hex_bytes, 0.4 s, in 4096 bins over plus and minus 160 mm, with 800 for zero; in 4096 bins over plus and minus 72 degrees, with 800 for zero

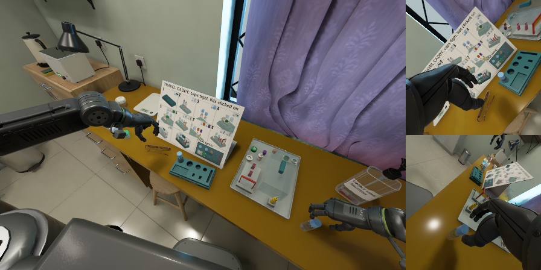R 368 506 95, 0 100 0, -80 0 60, 40, tips 13 13 104, 20 66 105, 6 66 105, -8 34 56, -18 33 50. L -198 408 354, 1 100 0, -69 0 -73, 33, tips 12 -16 105, 20 -62 105, 5 -62 106, -8 -34 55, -18 -32 50. Base. Head 14 49. Camera 1369, 0 75 66, 100 0 0

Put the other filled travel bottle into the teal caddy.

7F97FC92F800800800800800800800800800800800800800800800800800800800800800800800800800973800800800800800800800800800800800800800800800800800800800800
